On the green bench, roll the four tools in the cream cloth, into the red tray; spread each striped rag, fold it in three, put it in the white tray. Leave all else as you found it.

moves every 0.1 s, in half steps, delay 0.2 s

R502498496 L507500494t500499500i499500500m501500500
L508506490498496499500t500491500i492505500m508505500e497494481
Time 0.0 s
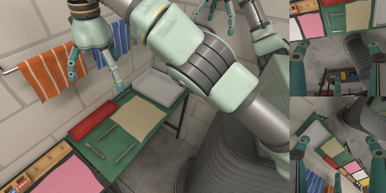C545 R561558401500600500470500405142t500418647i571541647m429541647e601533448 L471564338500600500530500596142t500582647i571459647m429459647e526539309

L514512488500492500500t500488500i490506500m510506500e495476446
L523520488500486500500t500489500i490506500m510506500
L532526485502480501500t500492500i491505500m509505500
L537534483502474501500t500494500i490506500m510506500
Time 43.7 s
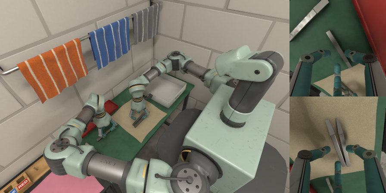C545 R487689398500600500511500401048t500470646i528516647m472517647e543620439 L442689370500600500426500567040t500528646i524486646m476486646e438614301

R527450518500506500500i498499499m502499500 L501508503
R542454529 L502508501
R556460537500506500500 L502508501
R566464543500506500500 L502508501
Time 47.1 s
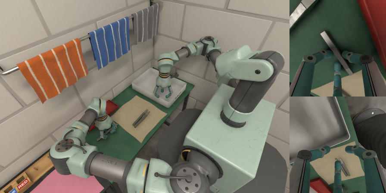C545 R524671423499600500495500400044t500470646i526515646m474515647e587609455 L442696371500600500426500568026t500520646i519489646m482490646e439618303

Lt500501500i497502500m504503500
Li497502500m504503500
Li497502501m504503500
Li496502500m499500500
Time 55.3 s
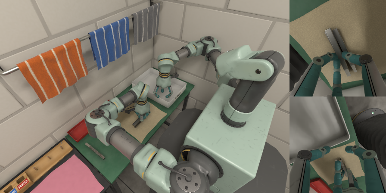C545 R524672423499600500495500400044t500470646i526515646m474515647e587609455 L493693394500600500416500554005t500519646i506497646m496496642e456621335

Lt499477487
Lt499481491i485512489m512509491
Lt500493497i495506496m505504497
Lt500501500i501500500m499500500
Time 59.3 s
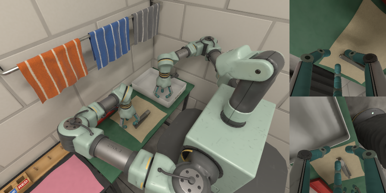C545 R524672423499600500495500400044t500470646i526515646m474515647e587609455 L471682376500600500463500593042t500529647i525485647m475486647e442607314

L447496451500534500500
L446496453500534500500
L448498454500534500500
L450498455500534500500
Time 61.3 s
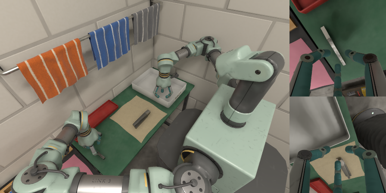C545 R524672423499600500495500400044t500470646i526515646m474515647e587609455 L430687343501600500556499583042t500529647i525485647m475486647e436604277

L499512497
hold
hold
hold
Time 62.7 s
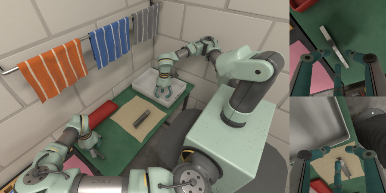C545 R524672423499600500495500400044t500470646i526515646m474515647e587609455 L430691342500600500558500582042t500529647i525485647m475486647e435606277

L502514496
L502514496
L502514496
L502514496
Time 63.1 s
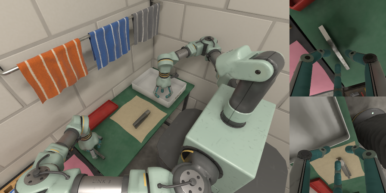C545 R524672423499600500495500400044t500470646i526515646m474515647e587609455 L430693342500600500558500582042t500529647i525485647m475486647e435607277

L502514494
hold
hold
hold
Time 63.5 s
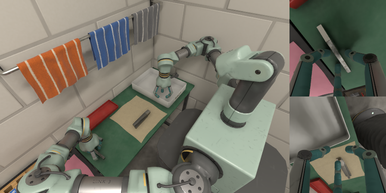C545 R524672423499600500495500400044t500470646i526515646m474515647e587609455 L430696342500600500558500582042t500529647i525485647m475486647e435609277

Lt500496500i496502500m504502500
Lt500495500m505502500
Lt500495500i496502500m505503500
Lt500495500i496503500m505503500
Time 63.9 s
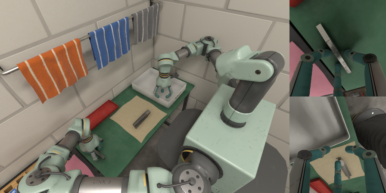C545 R524672423499600500495500400044t500470646i526515646m474515647e587609455 L430696341500600500558500582035t500525647i522487647m478487647e435609277

Lt500495500i496502500m505503500
Lt500495500i496502500m505503500
Lt500495500i496502500m505503500
Lt500495500i496503500m505503500
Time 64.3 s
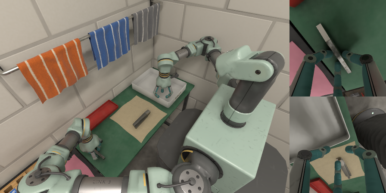C545 R524672423499600500495500400044t500470646i526515646m474515647e587609455 L430696341500600500558500582025t500520647i519489647m483490647e435609277

Lt500501500i496503500m505503500
Lt500501500i496503500m505503500
Li495503499m501501499
Li495503499
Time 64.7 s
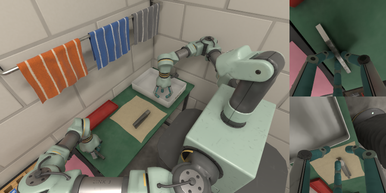C545 R524672423499600500495500400044t500470646i526515646m474515647e587609455 L430696341500600500558500582018t500520647i514492647m488492647e435609277

Li495503500
hold
Li495503500
L503500499i495504499
Li494504499
Lt500494498i494504497m504503498
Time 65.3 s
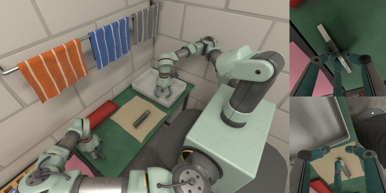C545 R524672423499600500495500400044t500470646i526515646m474515647e587609455 L430696342500600500558500582015t500520647i509494648m487492646e435609277

Lt500485494i486510490m514508492
Lt500478489i478515482m523513485
Lt500477487i478517480m521513484
Lt500477487i479517482m518513487
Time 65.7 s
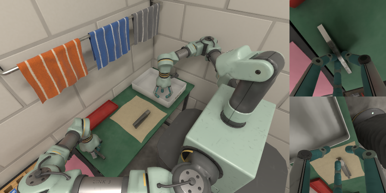C545 R524672423499600500495500400044t500470646i526515646m474515647e587609455 L430696342500600500558500582007t500518647i504494646m493494644e435609277

Lt500478488i480517482m519513485
hold
Li480518482
hold
L501496498
L501484498
L501470498
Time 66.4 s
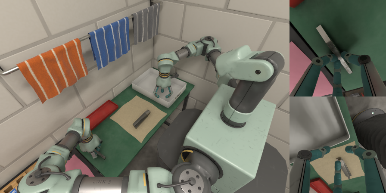C545 R524672423499600500495500400044t500470646i526515646m474515647e587609455 L430696342500600500558500582006t500517646i504494645m493494643e435609277

L504458502502498501500i481519483
L507454503502494501500
L512460507500484500500
L516468513500474500500
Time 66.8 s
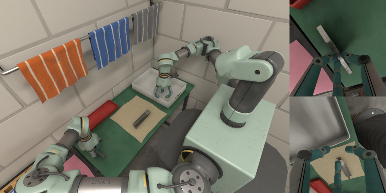C545 R524672423499600500495500400044t500470646i526515646m474515647e587609455 L431690342500600501556500583006t500517646i504495646m494494643e435606276

L524478521501468498500
L531480528500466500500
L540482534500466500500t499478488i482520483
L546484539500466500500
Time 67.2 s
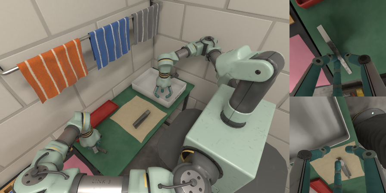C545 R524672423499600500495500400044t500470646i526515646m474515647e587609455 L434687345500600500542499591006t500517646i504495646m494494643e435605278

L549486543500466500500
L554488547500466500500
L557490550500466500500i477516480
L557492550500466500500
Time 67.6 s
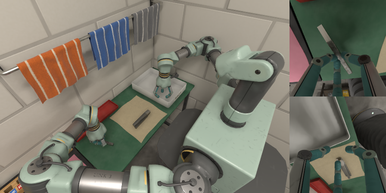C545 R524672423499600500495500400044t500470646i526515646m474515647e587609455 L443685353500600500520500598006t500518646i504495646m494494643e436605285

L557492550500466500500
L557492550500466500500
L555492549502466501500
L552494546503466499500
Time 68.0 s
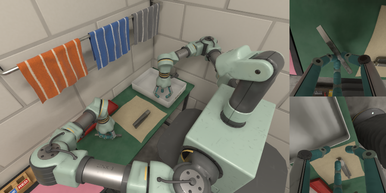C545 R524672423499600500495500400044t500470646i526515646m474515647e587609455 L451684361500600500503500600006t500517646i504494645m494494643e437606295

L549496544501466498500
L548496542500466500500
L548496542500466500500
L548496542500466500500
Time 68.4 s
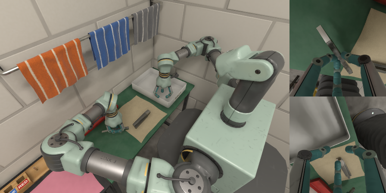C545 R524672423499600500495500400044t500470646i526515646m474515647e587609455 L460684369500600500482500598006t500517646i504494645m494494643e439608304

L546498541500466500500
L546498541500468500500
L545496543502468501500
L547496544502466501500
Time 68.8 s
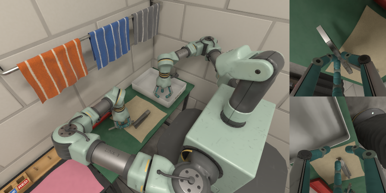C545 R524672423499600500495500400044t500470646i526515646m474515647e587609455 L468684377500600500463500593006t500517646i504494645m494494643e442610313

L548498542500466500500
L548498542500466500500
L548498542500466500500
L548498542502466501500
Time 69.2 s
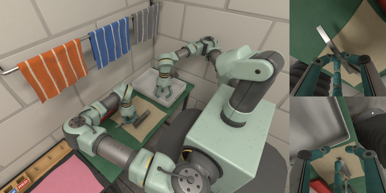C545 R524672423499600500495500400044t500470646i526515646m474515647e587609455 L476684385500600500445500584006t500517646i504494645m494494643e446612322

L548500542503466499500
L546500541501466498500
L543502538500470500500i478517480
L540502534500476500500
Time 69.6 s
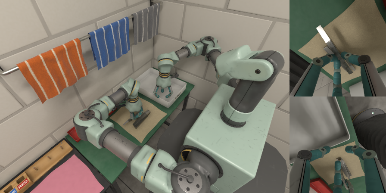C545 R524672423499600500495500400044t500470646i526515646m474515647e587609455 L484685392500600501429500571006t500517646i504494645m494494643e451614331

L534508527502484501500
L526514522
L515512511
hold
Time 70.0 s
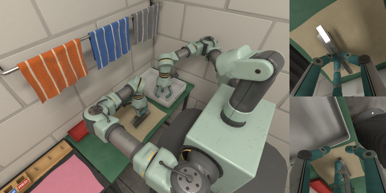C545 R524672423499600500495500400044t500470646i526515646m474515647e587609455 L490686398500600501421500562006t500517646i504494645m494494643e456616337

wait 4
L500496496
L498496495
hold
hold
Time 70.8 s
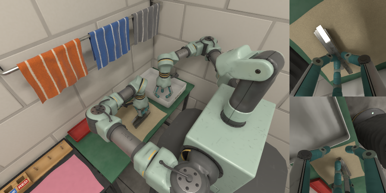C545 R524672423499600500495500400044t500470646i526515646m474515647e587609455 L491687399500600501421500562006t500517646i504494645m494494643e457617337

Li479518481
hold
hold
L500498494500502500500
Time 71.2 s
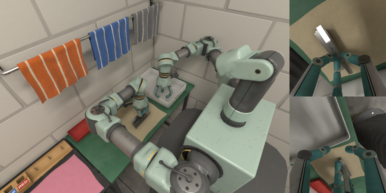C545 R524672423499600500495500400044t500470646i526515646m474515647e587609455 L490687399500600501421499562006t500517646i504494645m494494643e457617337

L501500492
L501502492500504500500
L501504492
L502506494
L502506496
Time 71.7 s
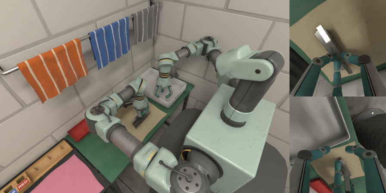C545 R524672423499600500495500400044t500470646i526515646m474515647e587609455 L490688398500600501422500563006t500517646i504494645m494494643e456618337

L501506498
L501506498
hold
L502502496
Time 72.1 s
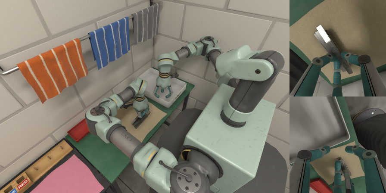C545 R524672423499600500495500400044t500470646i526515646m474515647e587609455 L490690398500600501423500563006t500517646i504494645m494494643e456619337

hold
hold
L501496498
hold
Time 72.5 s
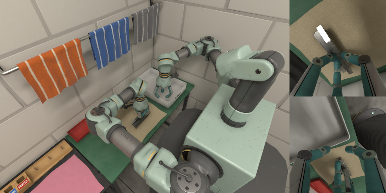C545 R524672423499600500495500400044t500470646i526515646m474515647e587609455 L491690398500600501423500563006t500518646i504495645m494494643e456619337

hold
hold
hold
L500498496t500484493i484513488m514509491
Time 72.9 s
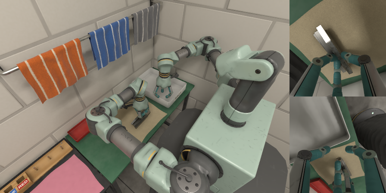C545 R524672423499600500495500400044t500470646i526515646m474515647e587609455 L491690398500600501423500563006t500517646i504494645m494494643e457619337

Lt500495498i495504497m504503498
Lt500501500i502500500m498500500
Lt500502500i503499500m497499500
Lt500502499i505498500m496498499
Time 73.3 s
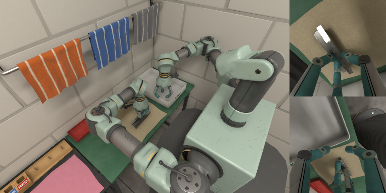C545 R524672423499600500495500400044t500470646i526515646m474515647e587609455 L490690398500600501423500563007t500519647i504494646m493494644e456619337

Lt500503499i506497500m496497500
L501498498t500507500i517492501m490495502
Lt500504500i518492501m490495503
Li518493501
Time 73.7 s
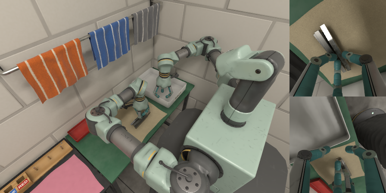C545 R524672423499600500495500400044t500470646i526515646m474515647e587609455 L490690398500600501423500563019t500523647i511492645m487491644e456619337

Li513495501
Li508497501m497499501
Li504498501m497499501
Li501499501
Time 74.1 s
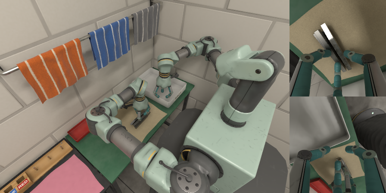C545 R524672423499600500495500400044t500470646i526515646m474515647e587609455 L491690398500600501423500563036t500525647i526486646m480488646e456619337

Li500500502m497499501
Li499500502
Li498501502m498499501
Li498501501
